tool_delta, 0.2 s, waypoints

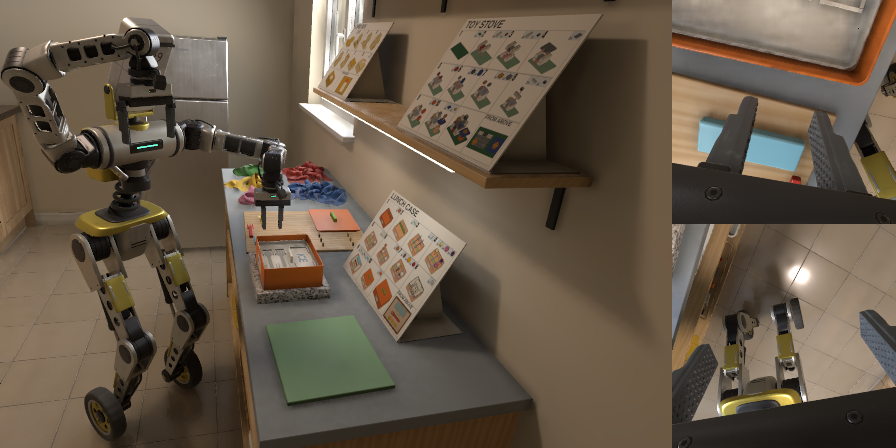R -430 245 1105, 0 100 0, -57 0 -82, 110. L -168 575 1397, 1 100 0, -97 1 -24, 40. Base. Camera 697, 3 37 93, 100 -7 0

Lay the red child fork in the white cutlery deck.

R500500500500500500500 L442515515499500501500 B500500500
